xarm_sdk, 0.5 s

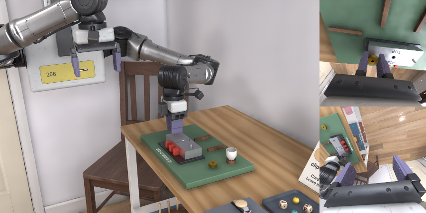R 592 24 324, 0 0 -100, 0 -100 0, 94. L 510 271 77, 0 0 -100, 100 -2 0, 24. Camera 1488 -138 527, -89 33 -33, 36 93 -5
right.set_servo_cartesian([591.6, 24.3, 324.2, -180.0, 0.0, 0.0])
right.set_gripper_position(850)
left.set_servo_cartesian([509.7, 270.8, 77.1, 179.9, -0.3, 88.9])
left.set_gripper_position(220)

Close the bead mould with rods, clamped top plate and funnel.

left.set_servo_cartesian([509.9, 271.0, 72.1, 179.9, -0.3, 83.4])
left.set_gripper_position(125)
